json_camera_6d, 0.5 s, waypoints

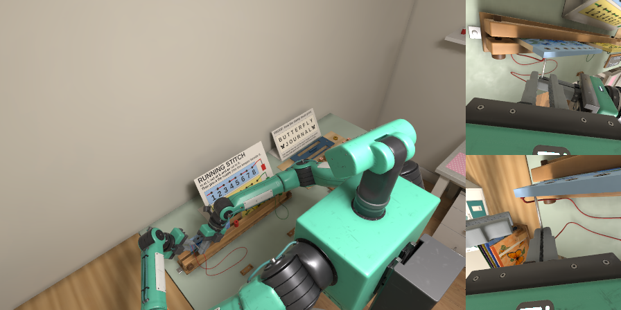R -125 389 1286, -44 86 25, 64 10 77, 3. L -175 363 1267, 51 31 80, 58 -81 -5, 18. Base. Camera 1279, -5 -75 -66
{"right": {"position": [-0.125, 0.389, 1.286], "rotation": [-0.635, -0.496, 0.592, 0.636, 0.099, 0.766], "gripper": 0.003}, "left": {"position": [-0.175, 0.363, 1.267], "rotation": [-0.636, -0.491, 0.595, 0.577, -0.815, -0.055], "gripper": 0.018}, "base": [0.000, 0.000, 0.000]}

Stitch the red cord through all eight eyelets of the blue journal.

{"right": {"position": [-0.148, 0.371, 1.309], "rotation": [-0.636, -0.497, 0.591, 0.635, 0.099, 0.766], "gripper": 0.000}, "left": {"position": [-0.193, 0.347, 1.321], "rotation": [-0.635, -0.490, 0.598, 0.578, -0.815, -0.054], "gripper": 0.018}, "base": [0.000, 0.000, 0.001]}
